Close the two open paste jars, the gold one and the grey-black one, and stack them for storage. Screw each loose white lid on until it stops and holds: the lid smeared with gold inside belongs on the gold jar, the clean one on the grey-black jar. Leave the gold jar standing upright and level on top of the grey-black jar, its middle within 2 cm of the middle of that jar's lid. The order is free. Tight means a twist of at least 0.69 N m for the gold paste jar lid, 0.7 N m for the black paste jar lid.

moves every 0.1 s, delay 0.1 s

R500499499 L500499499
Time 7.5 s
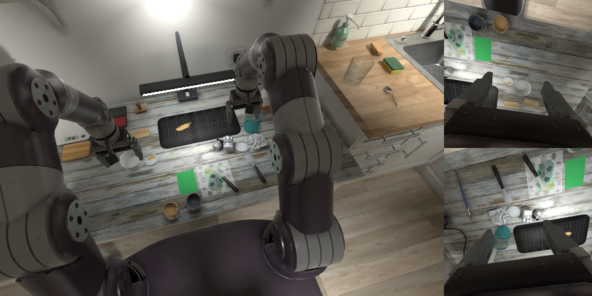C557 R519668390501600499403500475094e527567337 L420666343500600499403500475094e432555300

R499501496501500500500 L502502497501500500500
R496504491502499500500 L506507493503501501496
R491509482504497501500 L512516487507502502500
R485514473507496502495 L519525481511504502497
R480519464509495502500 L526533475513506503500
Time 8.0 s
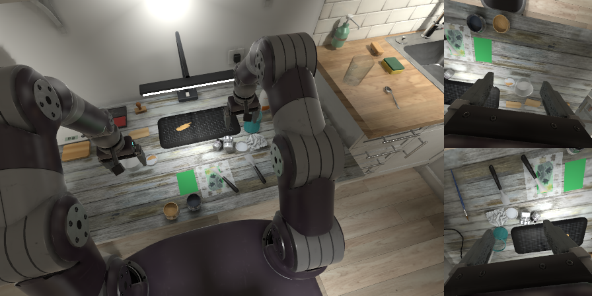C557 R515673383499600505404501472089e525564333 L425673339498600509402500479087e434555299

R476522457510493503500 L529538471516507503497
R474525454511491504500 L532540469517508502500
R473526454511491504496 L534541468518509502497
R473526453511490505500e488504495 L532538470517510501500e518548516
R472526452511488505497 L529533473515510500500
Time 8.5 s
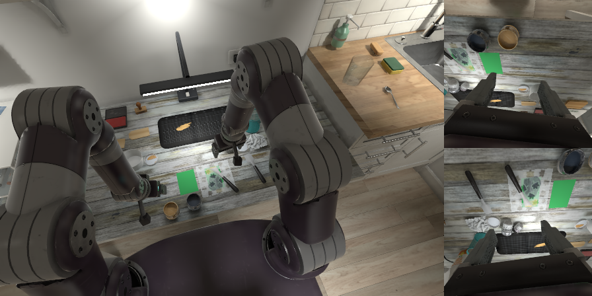C557 R501686360490596525410501457085e515564326 L441694324497592538400499494081e443572306

R468527450510486506500 L523525479512508499500
R470526451509485507500 L515516485508506499500
R473524454508485508500 L508509491504504499500
R477521459507487507500 L503503496502502500500
R482516469505489506500
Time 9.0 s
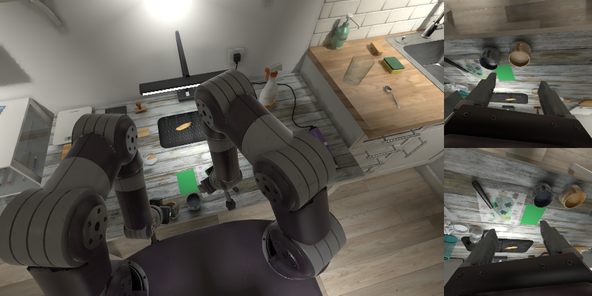C557 R486699335471589536424501436082e497579321 L448702317502587550400500503081e448587309

R488510480503492504497
R494506489502496503497
R498502496
L501500499
R500499499499499500500
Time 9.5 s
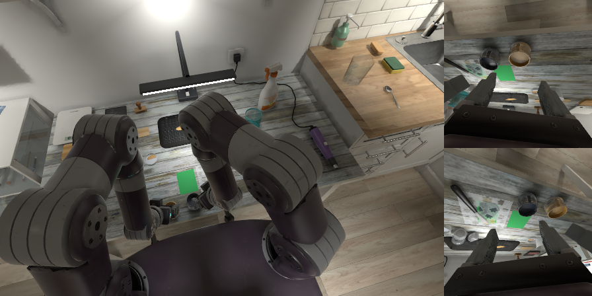C557 R483702330465586536428500430079e493585319 L448702317502587550400500504081e448587309

hold
R501500499500500500500
hold
hold
R500499499
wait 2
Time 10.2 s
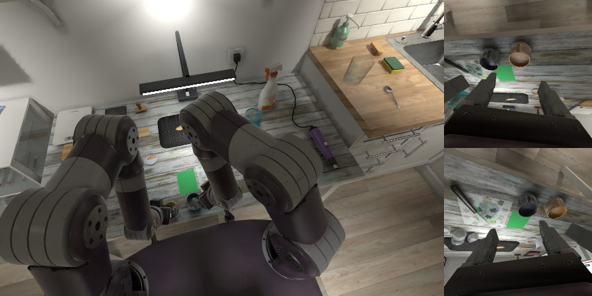C557 R483702329465587536429500430079e493585319 L448702317502587550400500504081e448587310

R500498499 L501499499
hold
R501499498
hold
hold
R500500499
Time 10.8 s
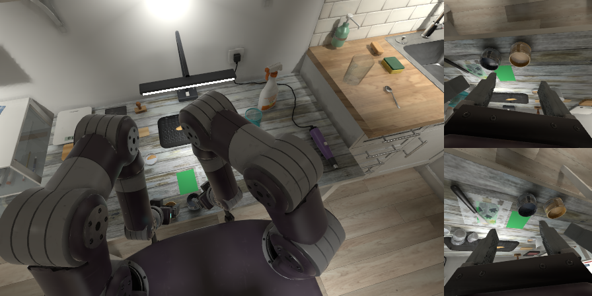C557 R483702329465587536429500430079e493584319 L448702317502587550400500504081e448587310

R500505499 L500504499
R501513499e499514501 L500513499e499514500
R501520500e500521501 L501521499e500521499
R500524500e501524500 L501524499e500524500
R500522499e500523499 L501522499e500523500
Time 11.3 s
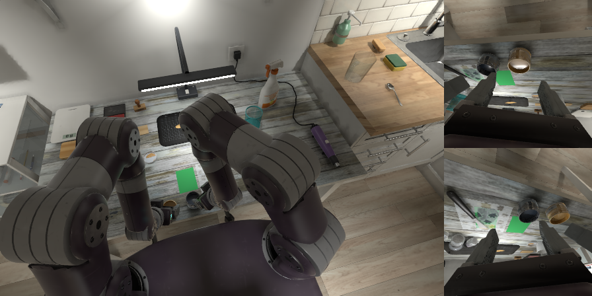C557 R483704329465587536429500430079e493586319 L448704317502587550400500504081e448589310

R500518499e501519499 L500518499e499519499
R501511499e501512499 L500511499e499511498
hold
hold
hold
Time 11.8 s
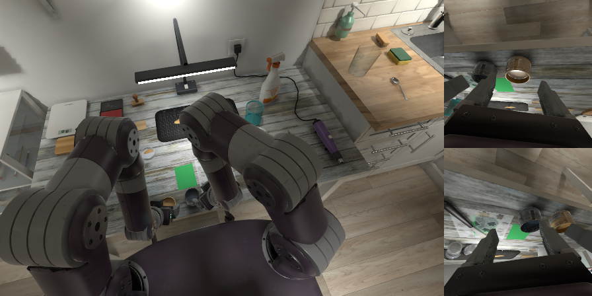C557 R483703329465587536429500430079e493586319 L448703317502587550400500504081e448588309

hold
hold
R500499499 L501503504
L501508508500500500496
L501516512
L501522515500500500497
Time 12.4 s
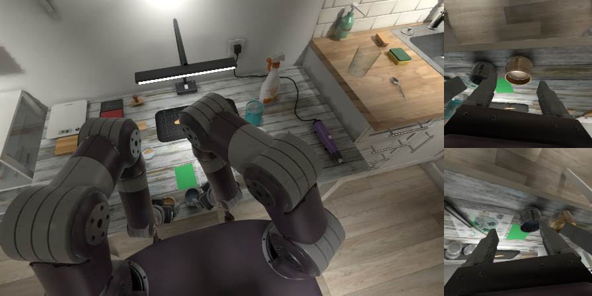C557 R483703329465587536429500430079e493586319 L448708320502587550400500504077e448591311

L501522513
L501519508
L501513504
L500507501
hold
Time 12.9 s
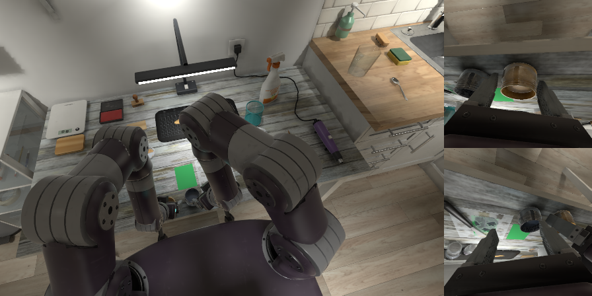C557 R483703329465587536429500430079e493586319 L449717325502587550400500504074e448600313

hold
L501499499500500500480
hold
hold
hold
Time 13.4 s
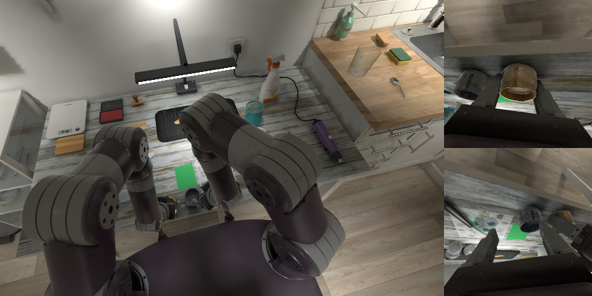C557 R483703329465587536429500430079e493586319 L449717325502587550400500504060e449600313

hold
L500499500500500500493
L500499500500500500504
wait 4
R497499499500499500500 L497494498501499500500
R492499498500498500500 L491488496501496500500
R486499498500496500500 L478485493500491500500
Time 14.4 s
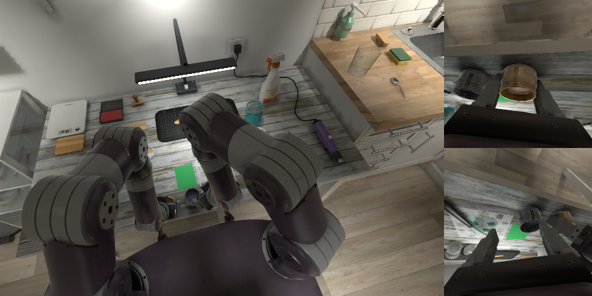C557 R482703329465587535429500429079e492585318 L447716324501587550400500502060e447598313

R482500497500495500500 L464486491500486500500
R481503499500495500500 L452493488500481500500
R482507502 L446500485500478501500
R486514505500498500500 L450506486500479501500
R490519506500499500497 L460510488500483501500
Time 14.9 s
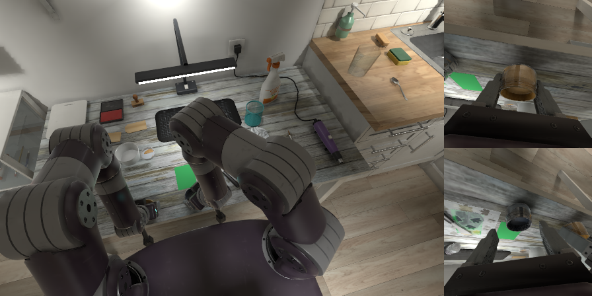C557 R473706330463587533434500425079e488588316 L425712319486587548404501472060e426596309

R493521506 L476511492500489501500
R494520505 L490509496500494501500
R497514503 L497506498
R499508501500500501478 L500503499
hold
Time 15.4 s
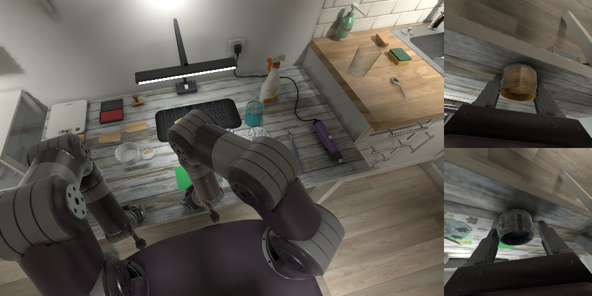C557 R469716333462587533435500424062e486597318 L416717316479586546409500458060e420601307

R501501499500500500500
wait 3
L501499499
hold
hold
L500499500
R503499500 L500499500500500500516
R506495500500501500500
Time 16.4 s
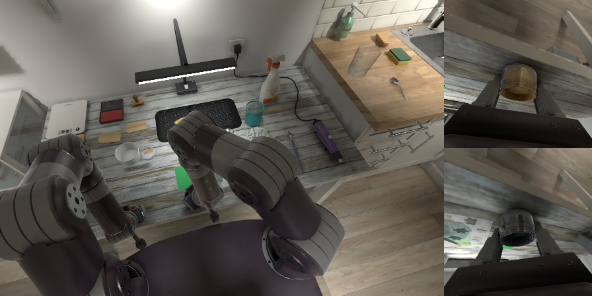C557 R469716333462586533435500424059e486597318 L416717316479586546409500458065e420601307

R512487501500503500500 L501497499
R523480504500506500500 L502493498
R535479507500510500500 L503485498
R548486509500514500500 L503472499501500500500
R557493511501518500500 L502461503504499500500
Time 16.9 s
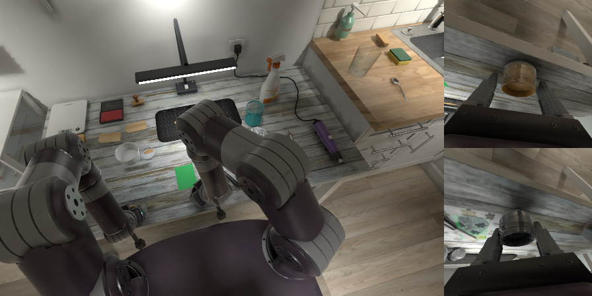C557 R481708335466587536427499432059e495590323 L416712316479586546409500458076e421594306

R563497512501521499500 L501455513510498501500
R565498512500523499500 L500451525517496501500
R566499512500525499500 L499450537524495501500
R565500511501526499500 L499449546529494500500
R560502510501524499500 L498448550532494497500
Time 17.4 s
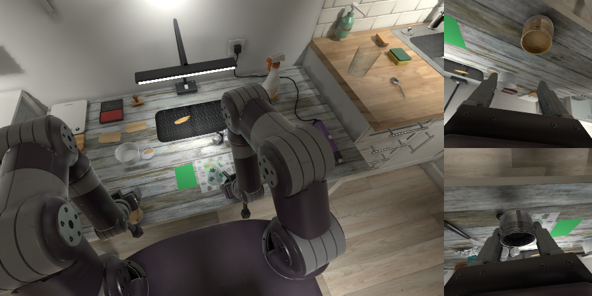C557 R514707342483587547406499467059e520591335 L416687328474570567412512454076e427578301

R549507507500520499500 L498447551533495496500
R532514505500513499500 L498447550534496495500
R518518502500508499500 L498449547534498494503
R508515500 L499454541530499493500
R502511499 L499461533525500494500
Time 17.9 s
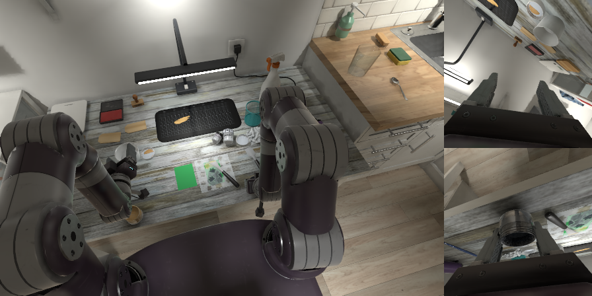C557 R532714345496587550400500493059e532599339 L414660355472524593419546464079e431578301

R501506499 L500472522518501496500
R500502499 L500483512511501498500
R500501499 L500492505
L501497501502500500500
hold
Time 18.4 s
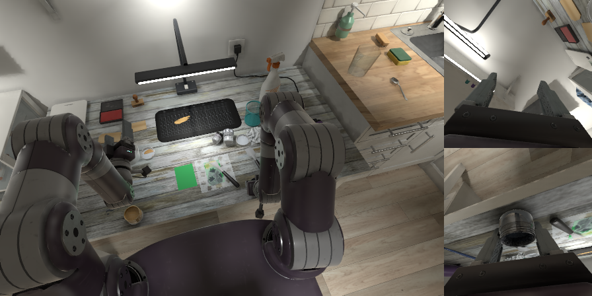C557 R533716345497587550400500493059e533601339 L414650364473504596421557476079e432580303

hold
R500499499
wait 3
R500499500500500500517
hold
hold
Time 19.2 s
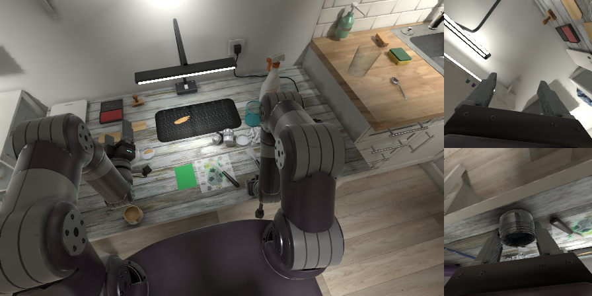C557 R532716345497587549400500493059e533601339 L414650364473503596421557476079e432580302

hold
hold
hold
hold
R500495498
R500487498
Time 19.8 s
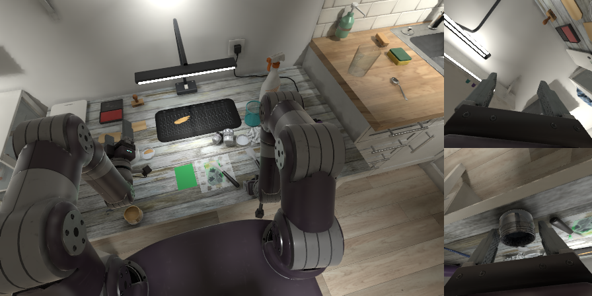C557 R532716345497587550400500493076e533600339 L414650364473503596421557476079e432580302

R500476498501500500500
R500469502
R498470513502499500500
R495477528504499501500
R492487546506499501500
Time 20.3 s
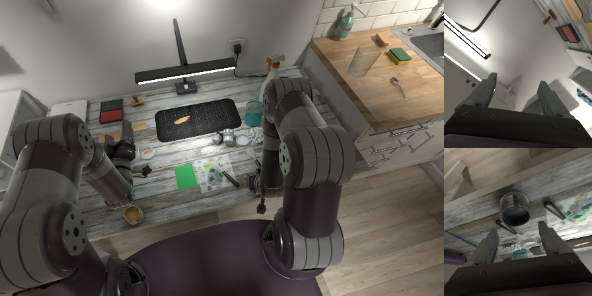C557 R532703349496586552400500492076e533585336 L414650364473503596421557476079e432580303

R490495559507498501500
R489500563507498501500
R490501562508499500468
R491501556508499500500 L500499498
R492500547506499501460
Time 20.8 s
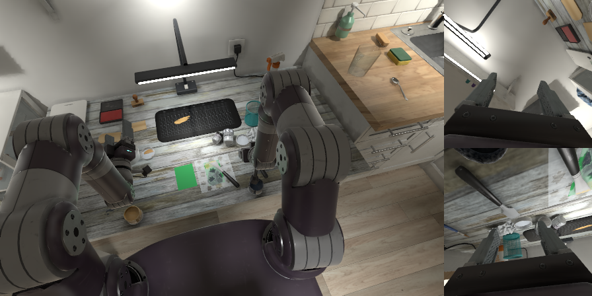C557 R527702381494578562401500490045e530588340 L415650364473503596421557476079e432580302

R495500532504500501469
R497499520503500500500
hold
R500499501
hold
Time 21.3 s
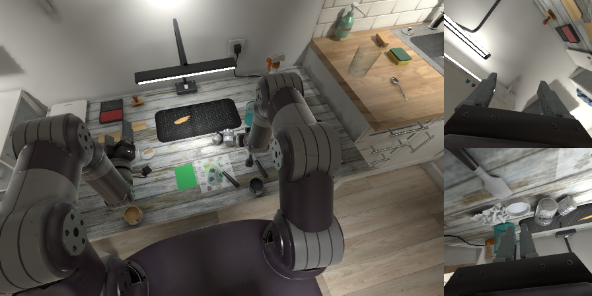C557 R524702394493575566401501489013e530591342 L414650364473503596421557476079e432580302

hold
R504505506500503502500
R508512514500506503500
R512519522500508503500
R514522526500510504500
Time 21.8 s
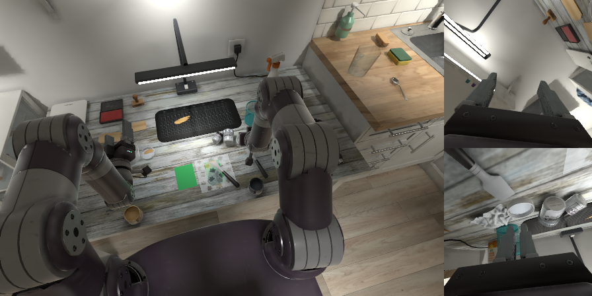C557 R528707400496574567400497497013e532597344 L415650364473503596421557476079e432580302

R511521518500507503500
R506517508500504501500
R503512502
R502509499501500500500
R507505500
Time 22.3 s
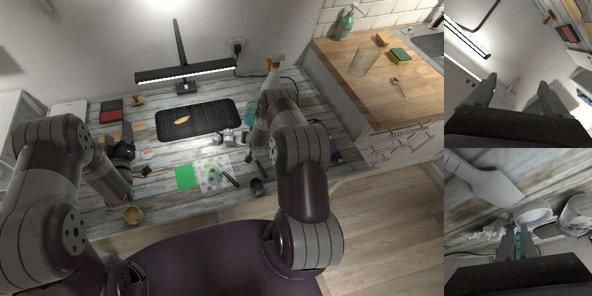C557 R531717405498574567400494504013e533607347 L415650364473503596421557476079e432580302

R513501501
R517499502
R517499502
R510499502
R503499501500500500512
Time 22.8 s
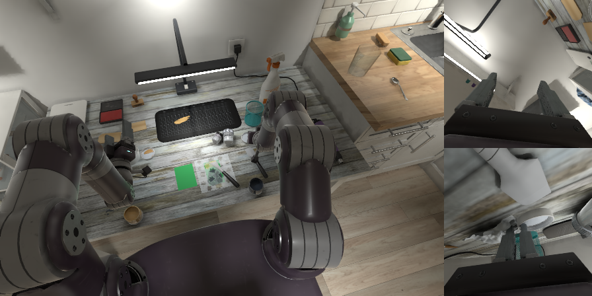C557 R538717407498574567400494504013e539608347 L414650364473503596421557476079e431580302

R497500500
R493501499500500500522
R493502499
R496503499
hold
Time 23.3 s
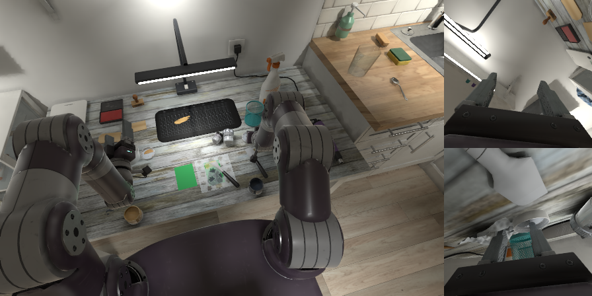C557 R536718407498574567400494504044e537609348 L415650364473503596421557476079e432580303

hold
R499503498
R498504498499500501503
R497504498
R495504498499500501508
R494504498
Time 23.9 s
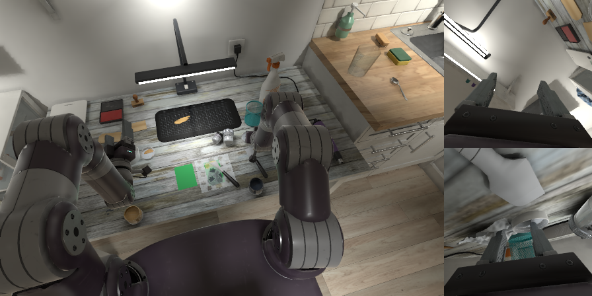C557 R535718408499574567400495504054e536609348 L414650364473503596421557476079e432580303

R493504498499500501512
R492504498
R493504498499500501511
R494504498
R496502498499500501503
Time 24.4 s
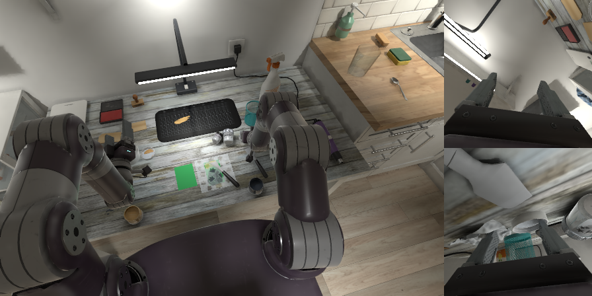C557 R532718408499574568400496504078e533609348 L414650364473503596421557476079e432580303

R497494498
R498485497499499501500
R494480495500496499500
R489482491500492497495
R487486491500491497500
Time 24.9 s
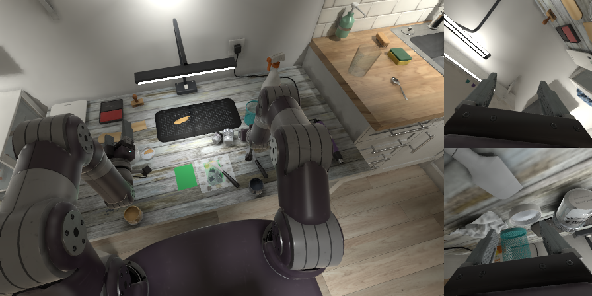C557 R529711405497574567400497498075e532601346 L414650364473503596421557476079e432580302

R489491494500493497500
R494496496
R498499498
hold
R500499499
hold
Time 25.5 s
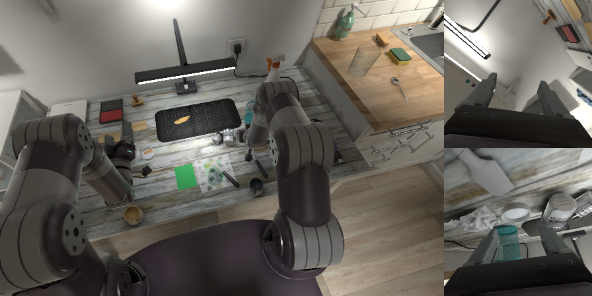C557 R526709403494575566400500492076e531599345 L414650364473503596421557476079e432580302

hold
R500503502500499500497
R499508505
R499512507
R499513507
R500511505
R500509502
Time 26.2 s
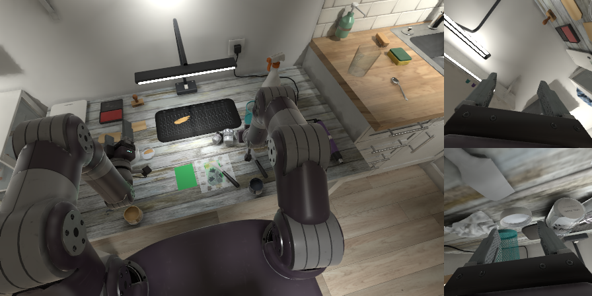C557 R525715407494575566400500491073e531606347 L414650364473503596421557476079e432580302

R500506501501500500497
R500504500
hold
hold
R500499499500500500460
